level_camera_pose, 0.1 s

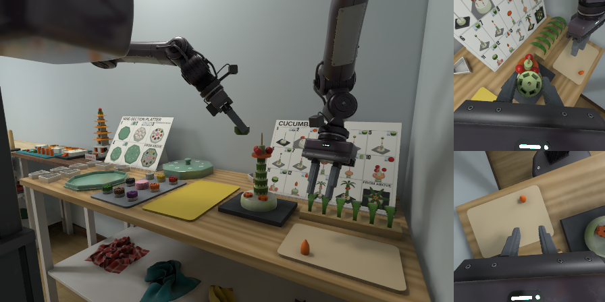R 218 195 544, -27 92 -27, -71 0 71, 33. L 45 57 718, 64 77 2, 3 0 -100, 44. Base. Camera 1095, 0 18 98, 100 0 0
R555549386473592473429500571033 L511514430564577502503500400044 B500500500

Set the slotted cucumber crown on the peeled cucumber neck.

R554549386 L514510430564577505507500400042
